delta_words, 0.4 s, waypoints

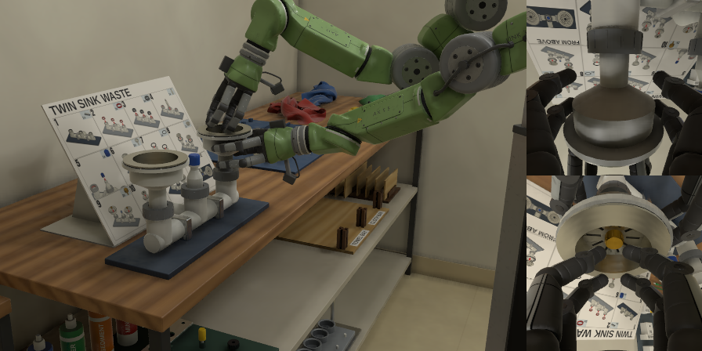R -92 290 1261, -46 89 -9, 20 0 -98, 17, tips 18 -16 146, 18 17 147, -18 15 146, -18 -15 146. L -72 347 1260, -94 21 28, -29 0 -96, 82, tips 18 49 147, 18 -49 147, -18 -52 146, -18 52 147. Base. Camera 492, 0 31 95, 100 0 0

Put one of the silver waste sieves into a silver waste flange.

R right 3 up 1 near 6 ccw 31 close 4t500502500i500498500m500499500r500501500 L up 1 tipaway 0 close 1t500500500i500500499m500542493r500458492 B500501500
